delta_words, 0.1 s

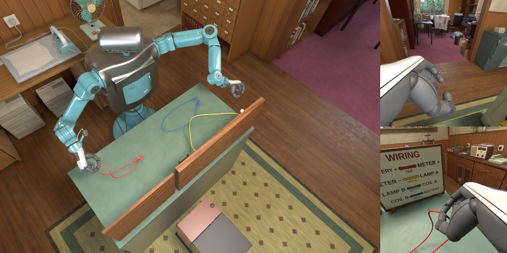R -393 1108 422, 69 72 -1, -2 0 -100, 0, tips 18 39 106, 19 50 108, 6 45 63. L 366 1135 912, 52 71 -48, -69 1 -73, 14, tips 17 -26 107, 17 -68 108, 6 -43 75. Base. Camera 1294, 4 86 51, 100 -4 0

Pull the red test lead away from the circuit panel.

R left 16 down 43 near 18 cw 1 tipleft 1 open 1t500508496i502493495m500500500 L right 0 open 1t500500500i500500500m500500499 B500500500
